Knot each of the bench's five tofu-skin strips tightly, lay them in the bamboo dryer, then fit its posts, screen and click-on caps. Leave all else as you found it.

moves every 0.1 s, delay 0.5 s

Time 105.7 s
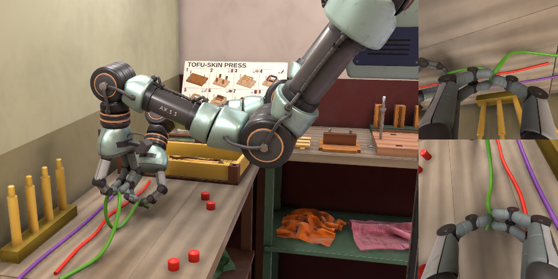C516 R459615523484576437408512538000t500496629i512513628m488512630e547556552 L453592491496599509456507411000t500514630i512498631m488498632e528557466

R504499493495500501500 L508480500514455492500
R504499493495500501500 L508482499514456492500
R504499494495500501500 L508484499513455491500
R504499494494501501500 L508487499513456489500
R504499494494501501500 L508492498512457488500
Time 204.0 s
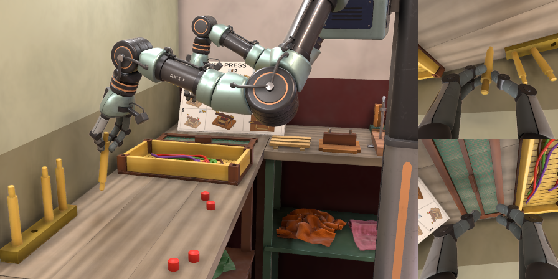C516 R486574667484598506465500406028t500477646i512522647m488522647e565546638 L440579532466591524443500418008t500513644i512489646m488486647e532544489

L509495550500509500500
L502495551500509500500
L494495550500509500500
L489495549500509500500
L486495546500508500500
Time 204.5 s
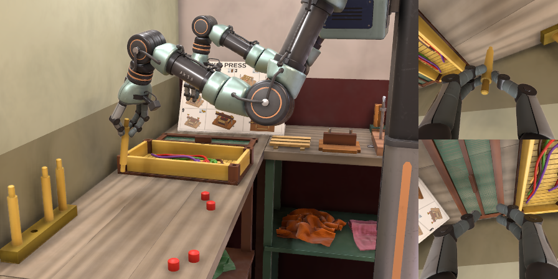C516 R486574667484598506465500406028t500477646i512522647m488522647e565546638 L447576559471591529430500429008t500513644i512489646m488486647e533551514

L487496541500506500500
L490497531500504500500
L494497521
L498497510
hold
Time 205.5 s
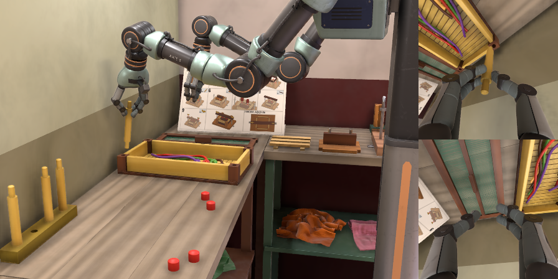C516 R486574667484598506465500406028t500477646i512522647m488522647e565546638 L441573601479592534415500447008t500513644i512489646m488486646e524540550

hold
L500499498
hold
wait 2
L494501501499500498500
L488504502498500495500
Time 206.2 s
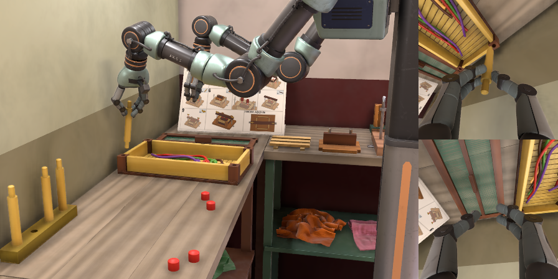C516 R486574667484598506465500406028t500477646i512522647m488522647e565546638 L441573601479591534415500447008t500513644i512489646m488486646e524540550

L486504502497500494500
L489504501497500494500
L494503500498500496500
L499503499
L502504499
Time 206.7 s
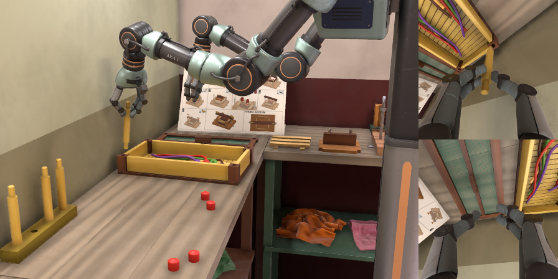C516 R486573667484598506465500406028t500477646i512522647m488522647e565546638 L439574601481592533415501447008t500513644i512489646m488486646e523539549

L502504499t500478489m500522489
L501505499
L500505500
L501505500
L502506499
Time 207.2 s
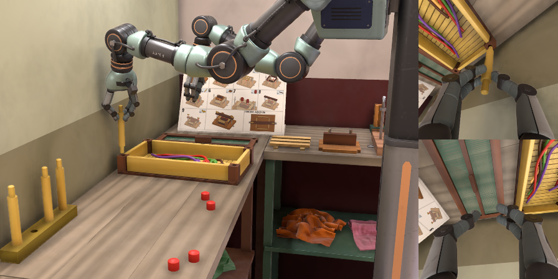C516 R486574667484598506465500406028t500477646i512522647m488522647e565546638 L435577601488595530416506447008t500513644i512489646m488486646e514532550

L502506499
hold
hold
L501509499t500476487i500519491m500524488
L501514499t500474486i500521490m500526487
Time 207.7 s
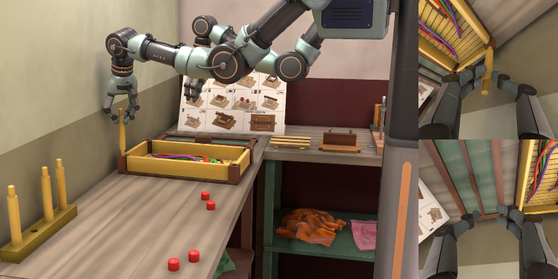C516 R486574667484598506465500406028t500477646i512522647m488522647e565546638 L435579601487594530416506447008t500513645i512489646m488486646e514532550

L501518498t500473485
L502518498m500526486
L502514498
Li500521489
hold
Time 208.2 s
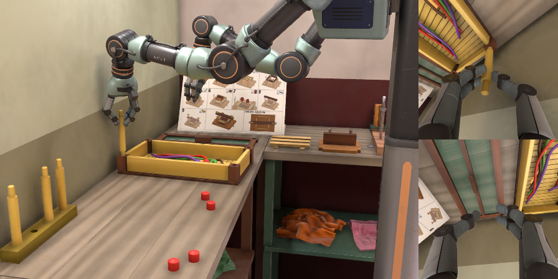C516 R486574667484598506465500406028t500477646i512522647m488522647e565546638 L435581601487594531416506447007t500513644i512489646m488487646e514532550

hold
L501506499t500474486i500521490m500525487
L501504499t500481491i500516493m500519491
L501503499t500493498i500505498m500507498
Lt500501500i500499500m500499500
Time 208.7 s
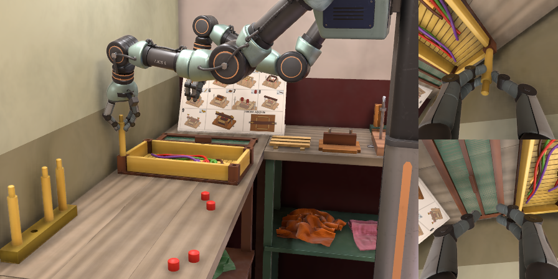C516 R486573667484598506465500406028t500477646i512522647m488522647e565546638 L435584601487594531416506447007t500512644i512489646m488487646e514532549

Lt500502500i500498500m500499500
Lt500503500i500497500m500498500
Lt500504500i500496500m500497500
Lt500508500i500491500m500494499
hold
Lt500505501m500497500
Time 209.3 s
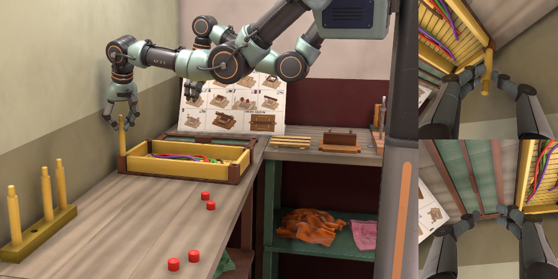C516 R486574667484598506465500406028t500477646i512522647m488522647e565546638 L434584601487594530416506447009t500513645i512488646m488485647e514532549

Li500498501
hold
hold
hold
hold
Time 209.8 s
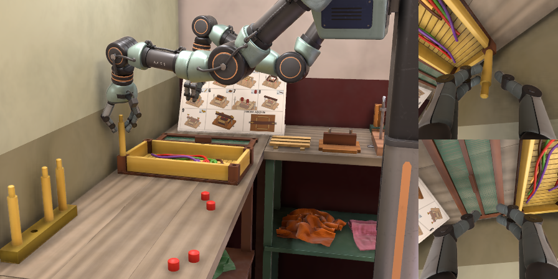C516 R486574667484598506465500406028t500477646i512522647m488522647e565546638 L435585601487595530416506447024t500521645i512480646m488479646e514533549

L501497499
L501491499
L501483500
L501474500
L501469500
L501466500
L501468498500499500500
L502479488500493500500
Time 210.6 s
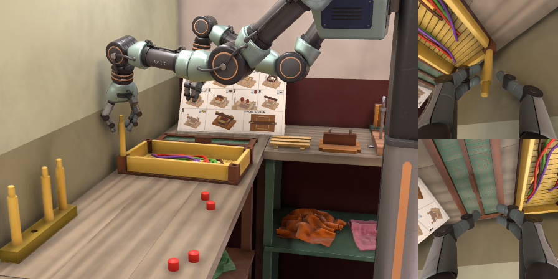C516 R486574667484598506465500406028t500477646i512522647m488522647e565546638 L435584601487595530416506447028t500523646i512478647m488478647e514533549

L503493476500488501500
L505502463500485501500
L505503454500485502500
L504503449500485502500
L502503447500485501500
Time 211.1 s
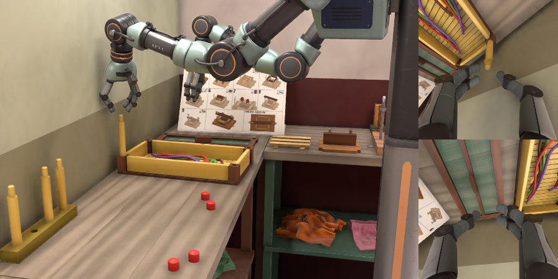C516 R486574667484598506465500406028t500477646i512522647m488522647e565546638 L435568601487594530416506446028t500523646i512478647m488478647e513531551

L498503447500485501500
L494503447499486501500
L491503447499485501500
L490503447500485502500
L489503449500485502500
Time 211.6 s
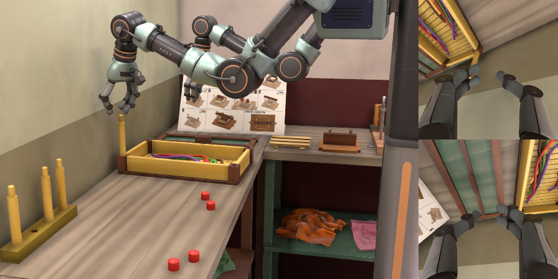C516 R486574667484598506465500406028t500477646i512522647m488522647e565546638 L436568581477594526432504426028t500523646i512478647m488478647e519541540

L489503449499485502500
L489503448499485501500
L489503449500485501500
R501499500 L489502448500485502500
L490503449500485502500
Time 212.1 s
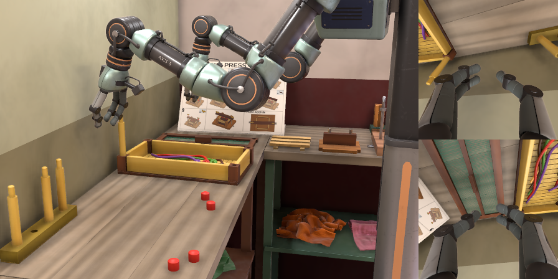C516 R486574667484598506465500406028t500477646i512522647m488522647e565546638 L433570553469593518455502411028t500523646i512478647m488478647e521545517

L489503448499485502500
L488502449499485502500
L487503449500485502500
L485503449500485502500
L482502452499485501500
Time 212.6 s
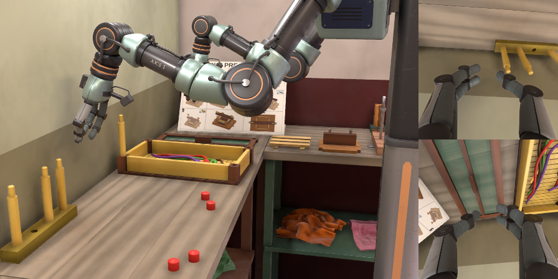C516 R486574667484598506465500406028t500477646i512522647m488522647e565546638 L426572525463593508481501402028t500523646i512478647m488478647e521541496

L478502454499485501500
L476502459500487502500
L477501462499489502500
L483500470499493501500
L489500480
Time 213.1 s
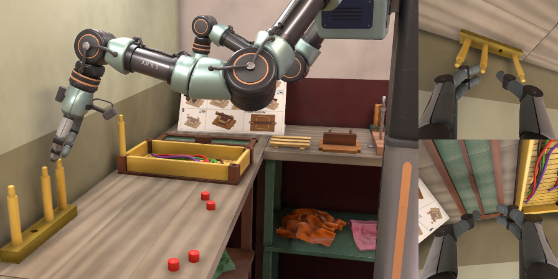C516 R486573667484598506465500406028t500477646i512522647m488522647e565546638 L419574497460591497509500400028t500523646i512478647m488478647e520533482

L495499489
hold
hold
hold
hold
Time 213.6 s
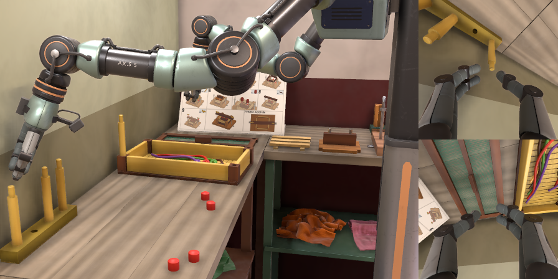C516 R485574667484598506465500406028t500477646i512522647m488522647e565546638 L408576475460591488530500405028t500523646i512478647m488478647e511526484

hold
L501498501
L502498502
L502498502
hold
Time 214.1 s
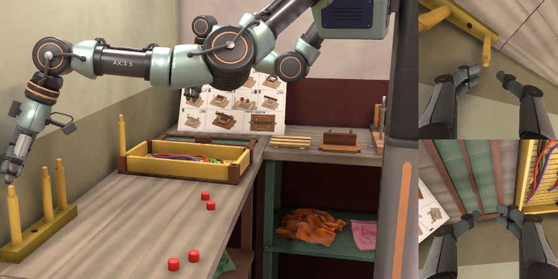C516 R486574667484598506465500406028t500477646i512522647m488522647e565546638 L406576472460591487530500405028t500523646i512478647m488478647e509524484

hold
L501506502
L501515503
L502522503
L502525502
L502523500
L502519501
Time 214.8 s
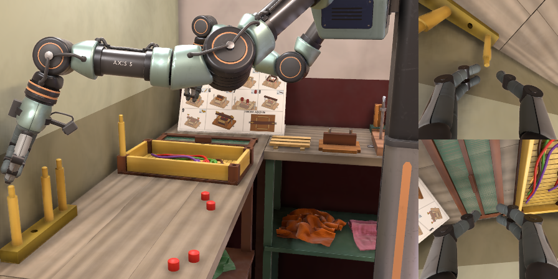C516 R486573667484598506465500406028t500477646i512522647m488522647e565546638 L406576473460591487530500405028t500523646i512478647m488478647e509525484

L502510501
hold
L501498500
Lt500495500i500505500m500504500
Lt500494500i500506500m500505500
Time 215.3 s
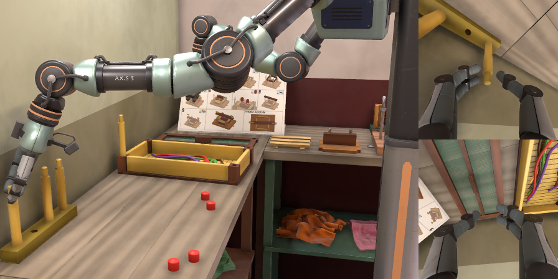C516 R486573667484598506465500406028t500477646i512522647m488522647e565546638 L406588473460591487530500405028t500523646i512478647m488478647e509526488

Lt500494500i500506500m500505500
Lt500494500i500506500m500505500
Lt500494500i500506500m500505500
Lt500494500i500506500m500505500
Lt500499500i500501500m500501500
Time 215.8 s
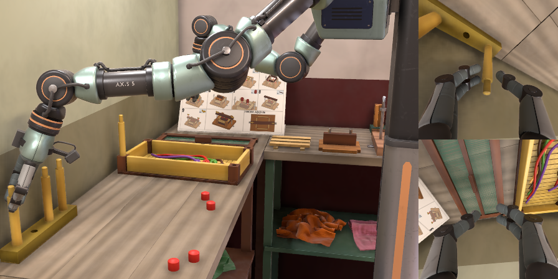C516 R486573667484598506465500406028t500477646i512522647m488522647e565546638 L406591473460591487530500405024t500521646i512480647m488480647e508527489

Lt500490495i500508496m500508497
Lt500481490i500514493m500515493
Lt500474486i500519491m500520491
Lt500476487
Lt500482491i500515494m500515494
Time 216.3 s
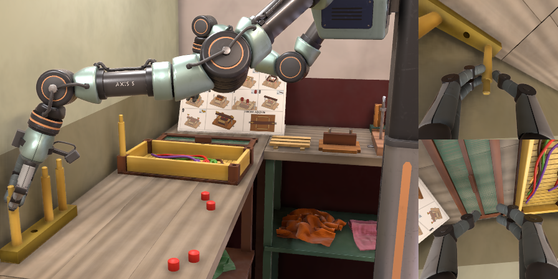C516 R486573667484598506465500406028t500477646i512522647m488522647e565546638 L406591473460591487530500405011t500515647i512487648m488485647e508527489

Lt500484492i500513494m500514494
hold
hold
hold
hold
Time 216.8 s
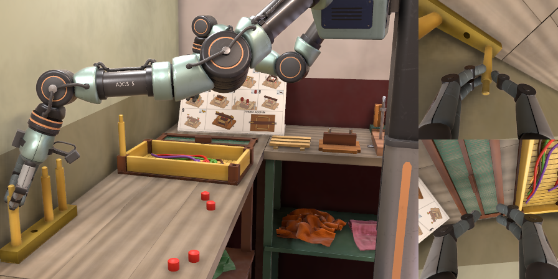C516 R486573667484598506465500406028t500477646i512522647m488522647e565546638 L406591473460591488530500405009t500513645i512488646m488485647e508527489

hold
L502492501
L502485501
L502480500
L503480501500502500500
L509485508500508500500t500483491i500514494m500515493
L518492516500515500500t500481490i500515493m500518492
L528494525500518501500t500480490i500516493m500519492
L535492533500519501500t500479489i500517492m500521491
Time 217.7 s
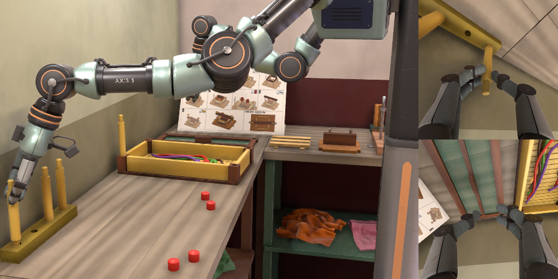C516 R486573667484598506465500406028t500477646i512522647m488522647e565546638 L406587473460591487530500405009t500513645i512488646m488485647e509527488

L538491537500519500500t500478489i500518492
L540492540500520499500t500478488m500521490
L538492539500519500500
L538492539500519500500
L538492539501519500500i500513494m500522490
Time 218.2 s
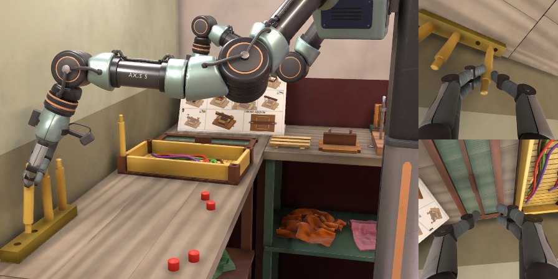C516 R486574667484598506465500406028t500477646i512522647m488522647e565546638 L414582481457590496509500400008t500512645i512489646m488485647e517529480

L538491538501519500500
L539491538500520499500
L538492538500519499500
L539492540501519500500
L538492539501519500500
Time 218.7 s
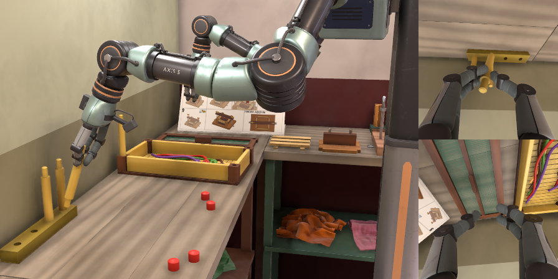C516 R486574667484598506465500406028t500477646i512522647m488522647e565546638 L434578503459590510474499403006t500511644i512492645m488485646e532531469

L539492539500520500500
L538491539500520500500
L537492538500519500500
L539492539500519499500
L539492539500519499500
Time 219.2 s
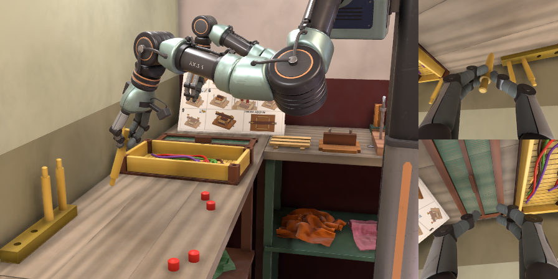C516 R486574667484598506465500406028t500477646i512522647m488522647e565546638 L453574523465590524443499418006t500511644i512492645m488485647e539532466

L538491540500519500500t500479489i500512495m500523489
L537492539500519500500
L535492536500519500500
L529493529500519500500
L521495522500518500500
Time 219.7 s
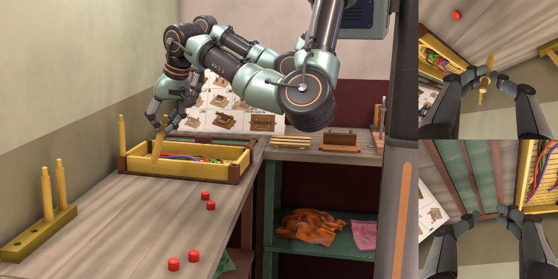C516 R486573667484598506465500406028t500477646i512522647m488522647e565546638 L473570544476591535418499443006t500511644i512492645m488485647e546543477

L512497512500511499500
L504499503500504499500
hold
hold
hold
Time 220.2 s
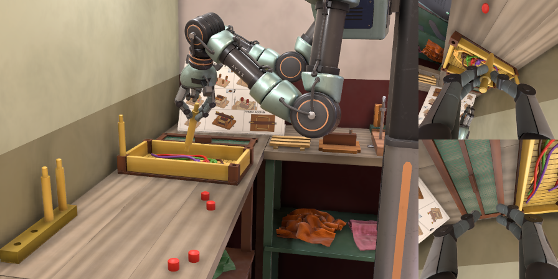C516 R486574667484598506465500406028t500477646i512522647m488522647e564546638 L491567563488591541403499475006t500511644i512492645m488485646e557556507

hold
L501500500
hold
hold
hold
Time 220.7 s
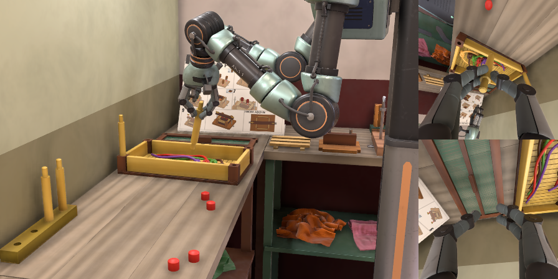C516 R486573667484598506465500406028t500477646i512522647m488522647e565546638 L492566565492591541402500481006t500511644i512492645m488485646e558557513

B496499497
Li500511495m500524488 B484497488
B468495476
B455493467
B449493463
B451493465
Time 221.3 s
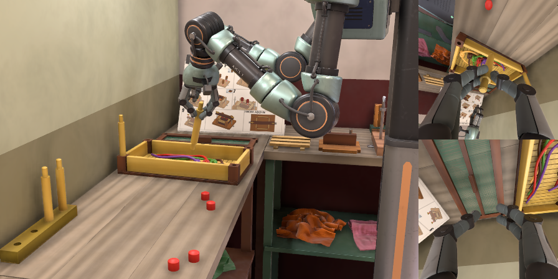C516 R486574667484598506465500406028t500477646i512522647m488522647e565546638 L492567565492591542402500481006t500511644i512492645m488485646e558557513

B461494471
B478496482
hold
hold
hold
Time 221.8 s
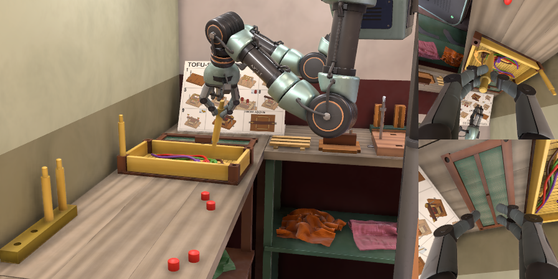C516 R512573673484598507457500410028t500477646i512522647m488522647e588546637 L510566571495591542400500490006t500511644i512492645m488485646e570557513

hold
hold
hold
hold
hold
